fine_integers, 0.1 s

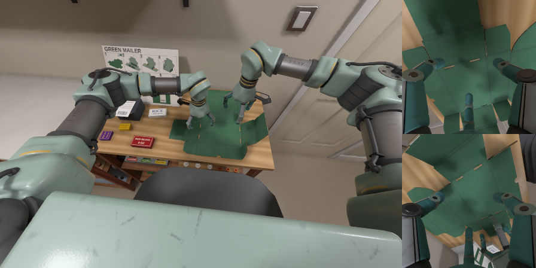R 533 -111 1003, 2 1 -100, -50 87 0, 100, tips 0 -58 147, 50 29 147, -50 29 147. L 522 59 925, 12 -2 -99, 95 29 11, 100, tips 0 58 146, 50 -29 147, -50 -29 147. Base. Head 6 56. Camera 98 9 1458, 54 6 -84, 11 -99 0
53315,-11097,100286,-8088,30154,128,9987,0,-5781,14686,4997,2890,14672,-5047,2913,14687,52205,5944,92498,18087,24351,886,10027,0,5806,14646,5040,-2917,14662,-5042,-2889,14663,0,0,0,1083,9860

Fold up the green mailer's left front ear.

52801,-9941,94354,-8070,30361,-52,9994,0,-5760,14632,4993,2915,14697,-5074,2948,14671,50456,8191,92472,15359,25489,1339,10006,0,5824,14644,5000,-2883,14623,-5047,-2902,14655,3,-7,-1,1081,9854
